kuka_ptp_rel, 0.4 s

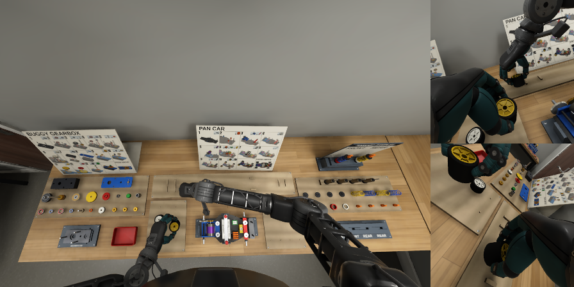R joints 24 15 -83 95 23 -51 -12, 275 121 63, 16 -10 -98, 3 100 -9, 38, tips 15 18 124, 25 70 125, 6 71 125, -10 42 56. L joints -34 67 -63 129 -70 -55 131, 125 185 116, 17 -33 -93, -98 -11 -15, 38, tips 15 -16 124, 25 -69 125, 7 -69 125, -10 -41 57. Torso joints 656. Base. Head 0 69. Camera 216 0 886, 36 0 -93, 0 -100 0

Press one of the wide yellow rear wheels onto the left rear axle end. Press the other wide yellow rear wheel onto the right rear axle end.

R: PTP_REL {A1 2.07, A2 -1.54, A3 5.49, A4 -7.04, A5 27.92, A6 -10.50, A7 -4.02}
R: GRIP(22.9)
L: PTP_REL {A1 0.11, A2 -8.38, A3 -8.42, A4 -7.91, A5 -22.00, A6 -5.50, A7 -18.69}
L: GRIP(23.6)
L: SET_ring({ring_x -1.0, ring_y -0.9, ring_z 0.4})
